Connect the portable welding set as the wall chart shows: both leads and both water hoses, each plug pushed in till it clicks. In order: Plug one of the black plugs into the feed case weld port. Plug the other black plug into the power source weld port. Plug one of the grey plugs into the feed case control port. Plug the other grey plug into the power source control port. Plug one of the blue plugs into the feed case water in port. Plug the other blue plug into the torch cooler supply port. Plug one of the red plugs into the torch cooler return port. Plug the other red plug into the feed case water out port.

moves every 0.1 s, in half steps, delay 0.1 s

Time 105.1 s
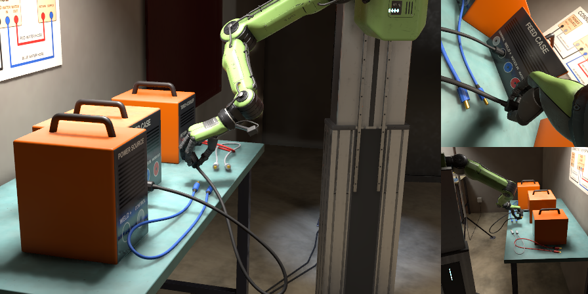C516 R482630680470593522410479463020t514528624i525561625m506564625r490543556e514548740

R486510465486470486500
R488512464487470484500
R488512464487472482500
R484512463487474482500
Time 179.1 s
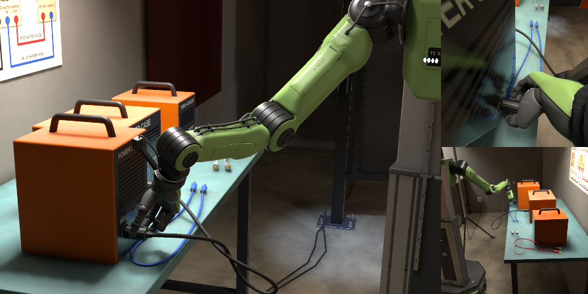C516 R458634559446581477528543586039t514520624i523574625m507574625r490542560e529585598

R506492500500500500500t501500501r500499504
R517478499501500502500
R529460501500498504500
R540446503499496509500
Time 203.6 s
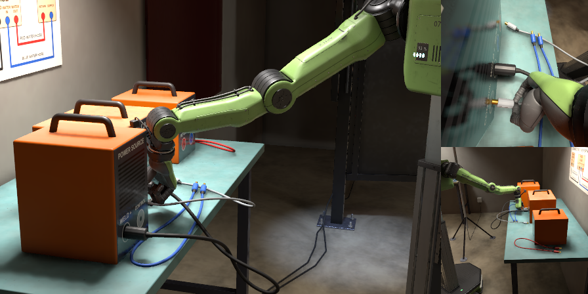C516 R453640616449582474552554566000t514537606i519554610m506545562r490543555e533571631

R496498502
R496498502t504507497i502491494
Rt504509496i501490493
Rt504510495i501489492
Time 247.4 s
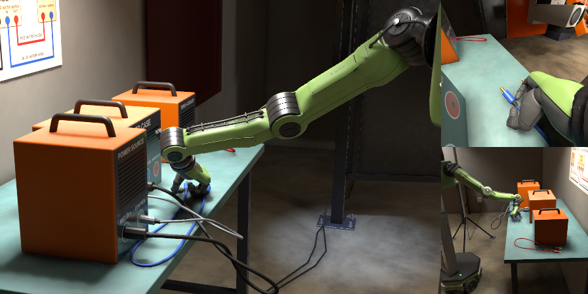C516 R478648660468587536587512549008t517530606i518564608m506543574r490540566e540584621

Rt501503500i501495500
Rt500503500i500495500
Rt500503500i500495500
R500500500t500503500i501495500
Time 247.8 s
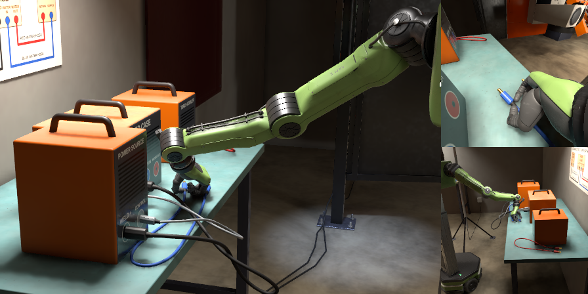C516 R478649660468587536587512549002t518533607i519558608m506543574r490540566e540584621

Ri500499500
Rt500504497i501495496m500500499
Rt501509495i502490494m500500497r500500497
Rt502513493i503487492
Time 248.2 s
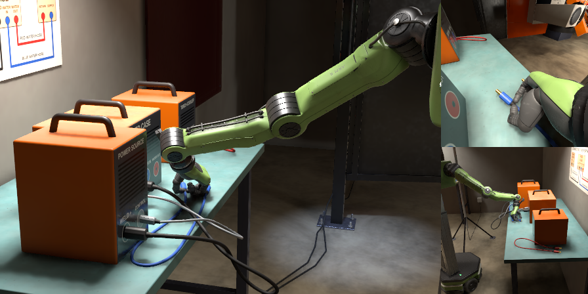C516 R478649660468587536587512548000t518535607i519555609m506543574r490540566e540584621

Rm500500497r500500497
Rt501513493i502487492m500500497r500500497
Rm500500497
Rm500500497r500500497
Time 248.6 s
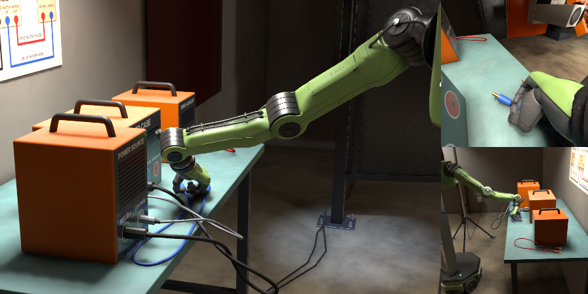C516 R478649660468587536587512548000t518535607i519554608m506543570r490540562e540584621

hold
R500496500500498500500i503487492m500500497r500501497
R498482496501494496500
R495468494499490492500
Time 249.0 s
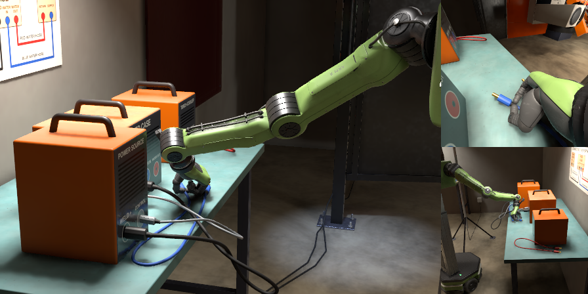C516 R477648660468588536586511549000t517535607i519554609m506543566r490541558e540584622

R492460491499482489500t502514492m500501498r500501499
R490460490500474487500
R491470488502470491500
R493480490502470494500i503487491m500501499r500501499
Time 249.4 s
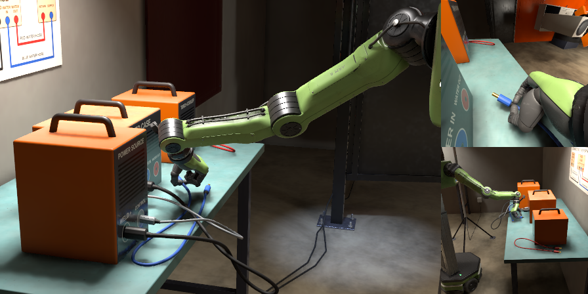C516 R476641659470590532580506559000t517535607i519553609m506544563r490542557e541584624

R493488492504470495500
R491494495502468497500
R489498494502468497500
R489500494502468497500
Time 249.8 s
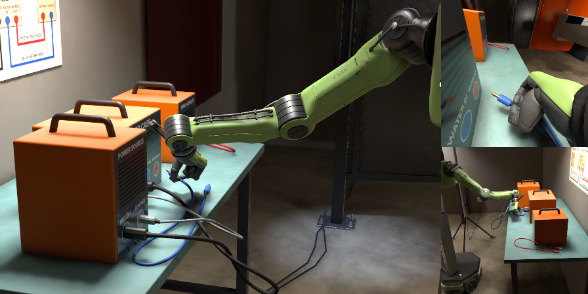C516 R474638657467590527565501576000t517535607i519553609m506545563r490543556e546587629

R489500494502468497500
R491500495504468498500
R491502495504468498500
R491502495504468498500
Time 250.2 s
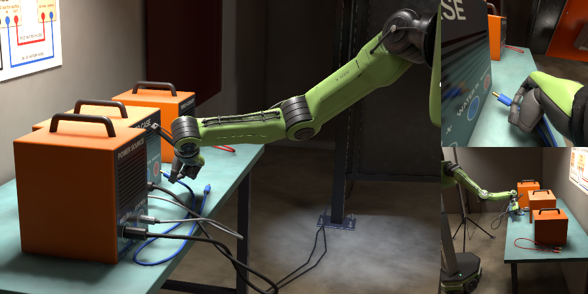C516 R472638656464591521546498589000t518535607i519553609m506545563r490543556e550588633

R490502493505470496500
R492502491505470496500
R495502491504474498500
R496502492504482498500
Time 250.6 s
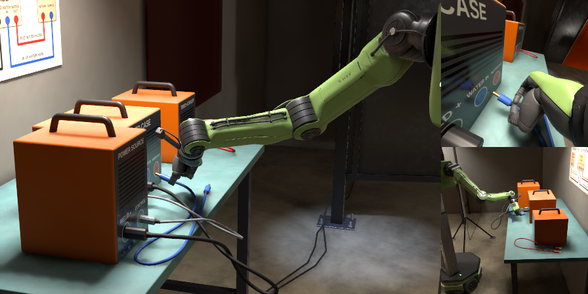C516 R470639654462591516525494597000t518535607i519553609m506545563r490543556e554589637

R498500496501490498500
hold
hold
R486504499495502494500
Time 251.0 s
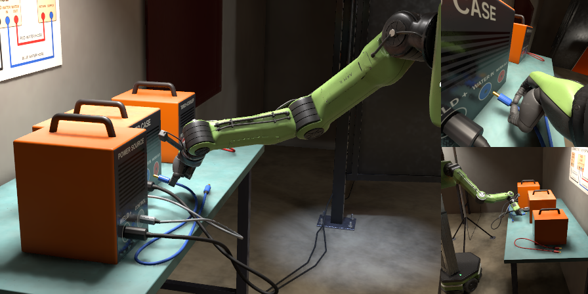C516 R469639653461591514516492598000t518535607i519553609m506545563r490543556e556589638

R473506499493502487500
R477504497493500490500
hold
hold
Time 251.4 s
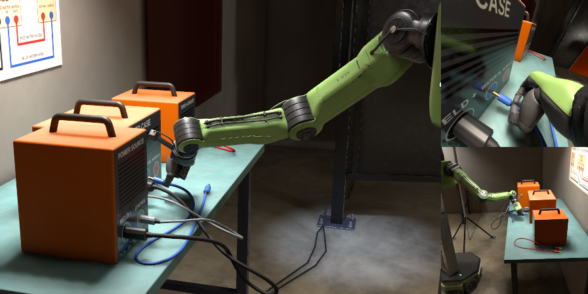C516 R466640653467594510517495598000t518535607i519553609m506545563r490543556e551588633

hold
hold
hold
R499496502
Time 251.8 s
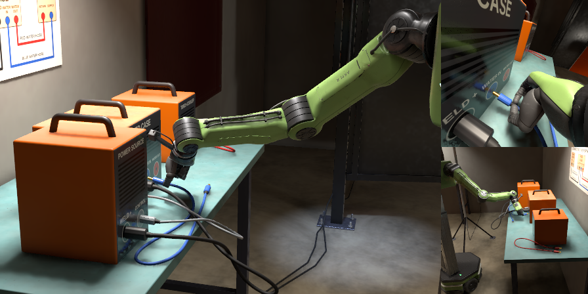C516 R466640653467594510517495598000t518535607i519553609m506545563r490543556e551588633

R502492504503500500500
R502492504
R500498500500500500500
R498500499
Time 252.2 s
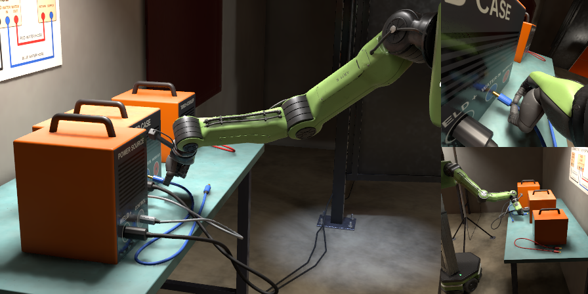C516 R466639654467594511517494598000t518535607i519553609m506545563r490543556e551588634

hold
hold
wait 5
R497498500
R494498501
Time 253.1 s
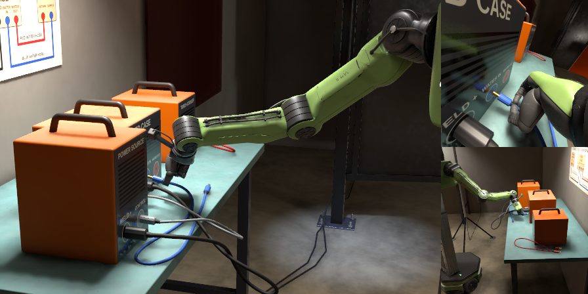C516 R466639654467594511517494598000t518535607i519553609m506545563r490543556e550588633

R492498501497498500500
R490498500
hold
hold
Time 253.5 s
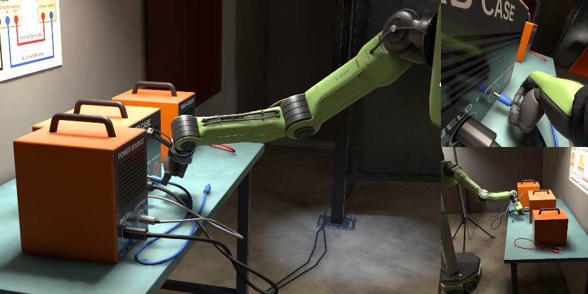C516 R465639654468594510517495598000t518535607i519553609m506545563r490543556e549587633

hold
R494494501
R494488501
R494484498
R493484500500500500500
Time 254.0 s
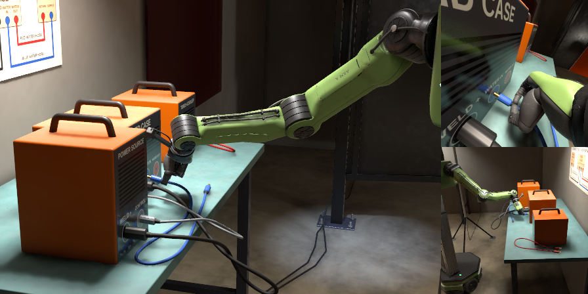C516 R465638654468594510517495598000t517535607i519553609m506545563r490543556e549587633

R492490501
R489494501499500502500
R488496503
R488496503499498502500
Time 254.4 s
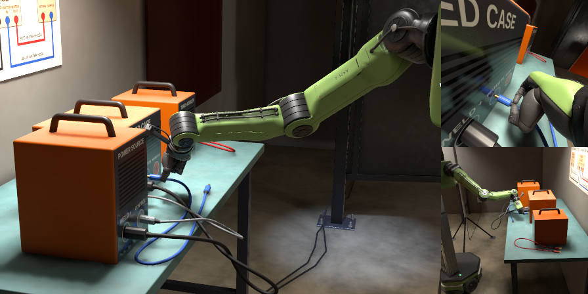C516 R464637654468594510517495598000t517535607i519554609m506545563r490543556e548586632

R489496501499498502500
hold
hold
hold
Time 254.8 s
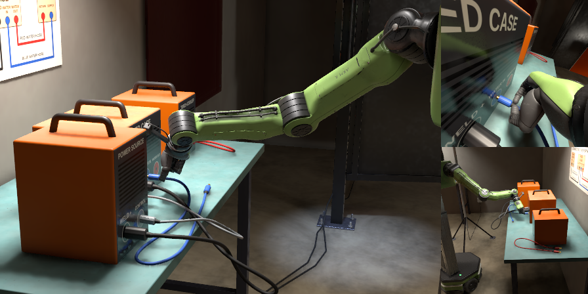C516 R463636654467594509517496598000t516535607i519554609m506545563r490543556e548586632

hold
hold
R489500501
R485500503497498500500
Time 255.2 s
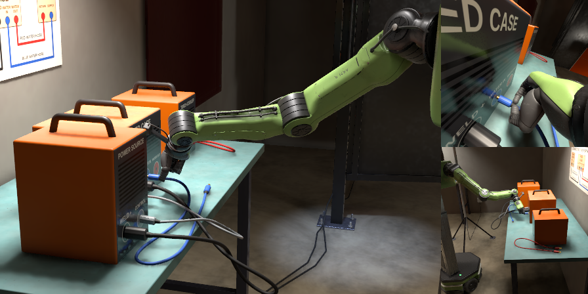C516 R463636654467594509517496598000t516535607i519554609m506545563r490543556e548586632

R479498504496498502500
R479498504
R479498504
R481500505
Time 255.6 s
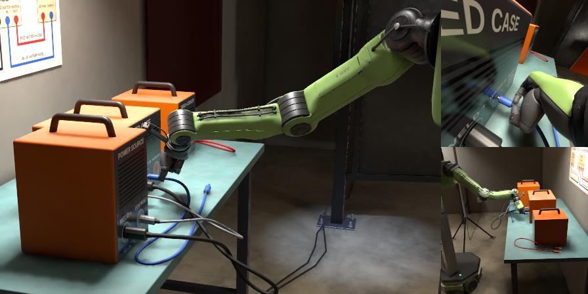C516 R462636654467594508517497599000t515535607i519554609m506545563r490543556e546585631

hold
hold
hold
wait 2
R486498502
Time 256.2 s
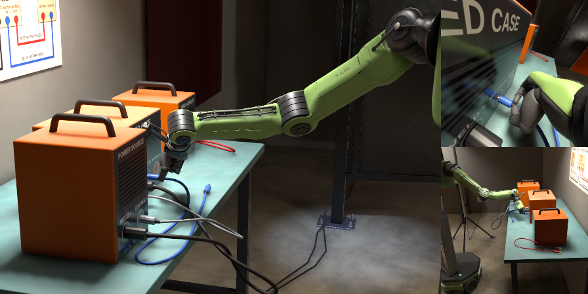C516 R462637654467594508517497599000t516534607i519554609m506545563r490543556e546585631

R491496498502498501500
R494496498
R491494498
R488494499
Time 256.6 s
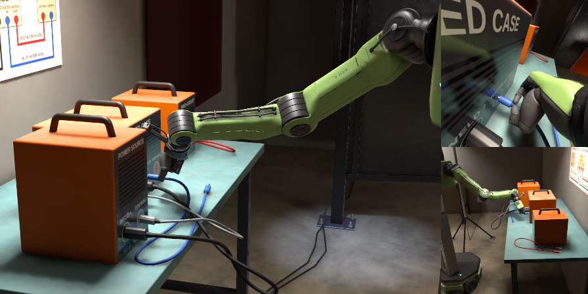C516 R462636654467594509517496599000t516534607i519554609m506545563r490543556e547586632

R486496499497500500500
R483498502
R482498501498498503500
R484498501
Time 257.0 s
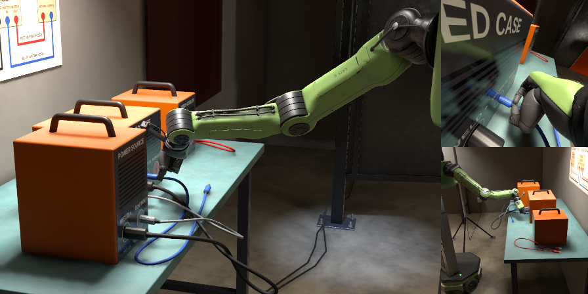C516 R461636654468594508517497598000t516534607i519554609m506545563r490543556e546585631

hold
hold
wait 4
R492500501500498500500
R499500502
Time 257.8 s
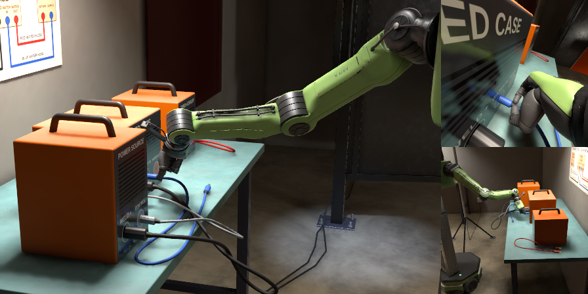C516 R461636654467594508517498599000t516534607i519554609m506545563r490543556e546585631

R503502500503500500500e508502506
R507502498503500500500
hold
R504498498
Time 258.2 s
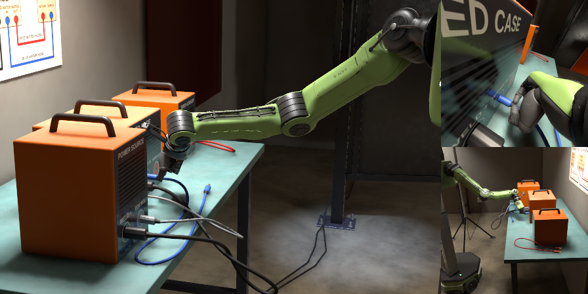C516 R461637654467594509517496598000t517535607i519554609m506545563r490543556e547586632

hold
hold
R500498500
R497498500
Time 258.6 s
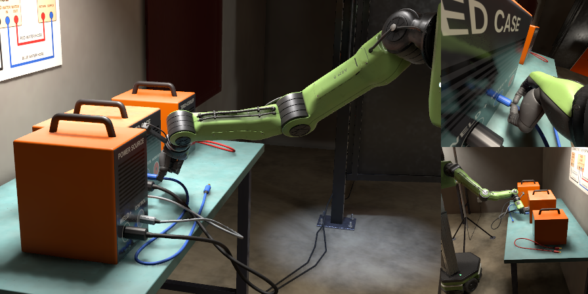C516 R462636654467594509517496599000t518535607i519554609m506545563r490543556e547586632

hold
hold
hold
Rt501509495i502493494m500500502r500499502
Rt500499498i500505498m500499506r500499505
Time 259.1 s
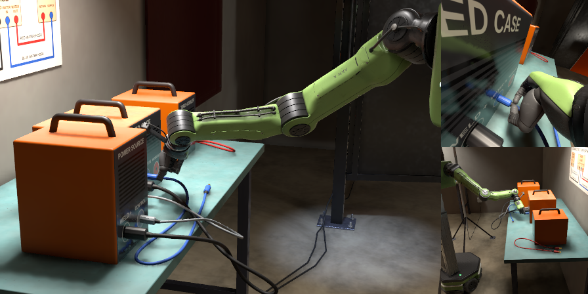C516 R462636654467594509517496599000t518535607i519554609m506545563r490543556e547586632

Rt499492500i498514499m500500508r500498509
Rt499491501i498515500m500500506r500498508
Rt499491502i498509501m500500505
Rt500497500m500499504
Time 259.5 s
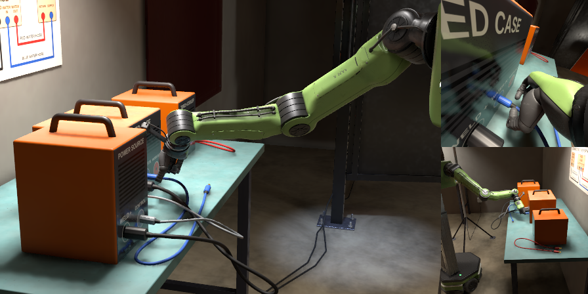C516 R461636654467594509517496599014t517527607i517568608m506545571r490540565e547585632

hold
hold
hold
R504496498
R516470495506502499500
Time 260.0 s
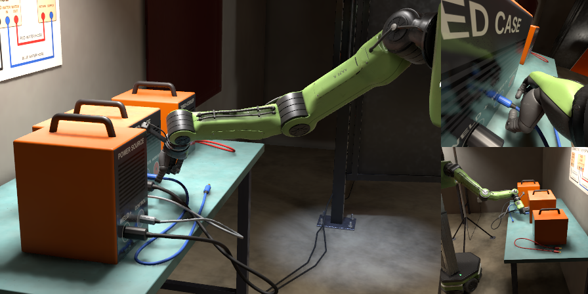C516 R461636654467594509517496599016t517525607i517569608m506544574r490540566e547585632

R530440490512506497500
R541426486514506495500
R541430486514506495500
R527456491
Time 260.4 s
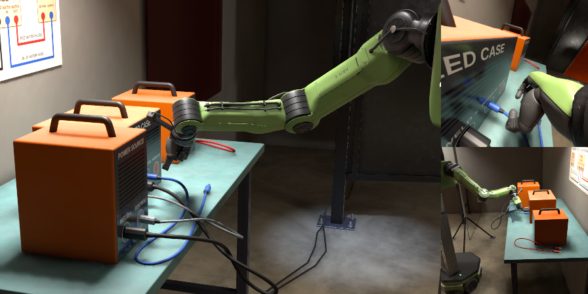C516 R468624652469594517519488597016t517525607i517569608m506544574r490540566e549585636

R510482497
hold
hold
R511510506499510502500
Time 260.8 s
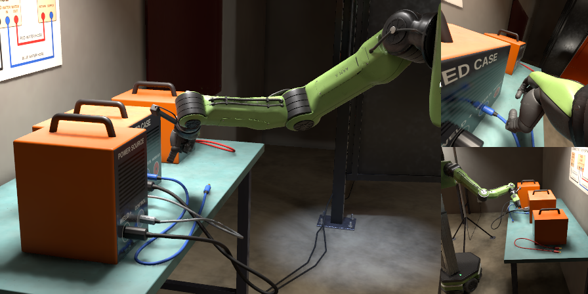C516 R470621652470593520521486597016t517525607i517569608m506544574r490540566e550584638

R520520513499520502500
R528530519499530504500
R530532520500536507500
R531534522500538507500
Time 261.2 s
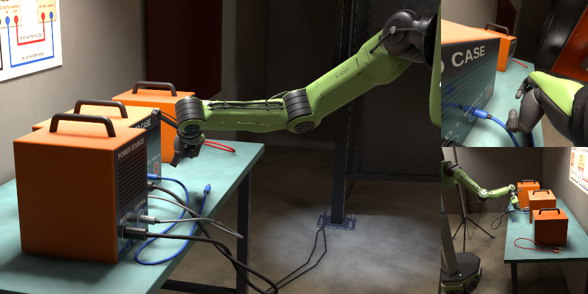C516 R474625655471593524537487592016t517525607i517569608m506544574r490540566e550585637

R528530519501538506500
R528530516501538506500
R526530515501538506500
R526528512501536506500
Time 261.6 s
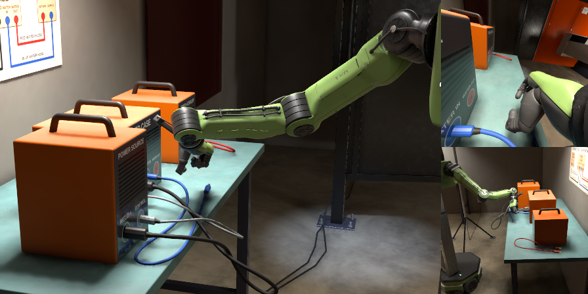C516 R480632659475591532561489578016t517525607i517569608m506544574r490540566e550586634

R524526508501538506500
R525528504500538503500
R524526501500538503500
R524524495500538503500
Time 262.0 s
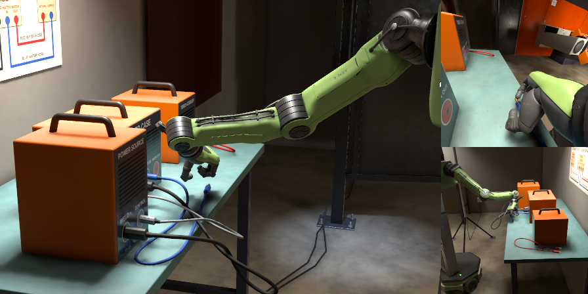C516 R486638661482591538580491559016t517525607i517569608m506544574r490540566e546587629

R523524490502536501500
R520518487502530501500
R514514488500522500500
R508506493500512500500
